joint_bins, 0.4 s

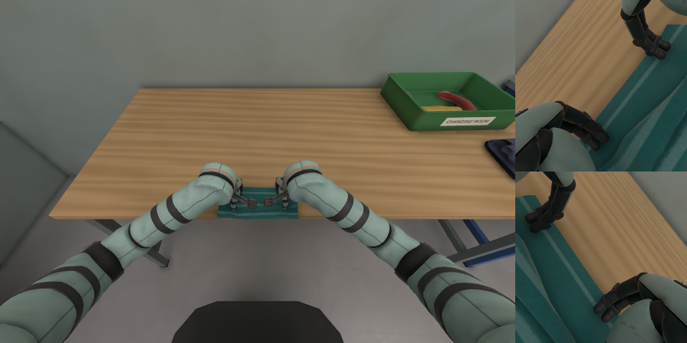R joints 40 26 -40 114 61 -119 88, 454 -74 24, -14 -2 -99, 98 15 -14, 40, tips 13 13 105, 17 65 105, 3 66 105. L joints 41 25 -41 114 61 -121 92, 448 64 24, -14 2 -99, -98 13 14, 40, tips 12 -13 104, 18 -65 106, 3 -66 105. Torso joints 224. Base. Head 0 43. Camera 152 0 541, 62 0 -78, 0 -100 0

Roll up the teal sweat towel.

128 128 128 128 128 128 128 128 128 128 128 128 128 128 128 128 128 130 129 131 132 129 124 130 152 129 131 128 128 125 127 128 125 128 128 128 128 128 128 128
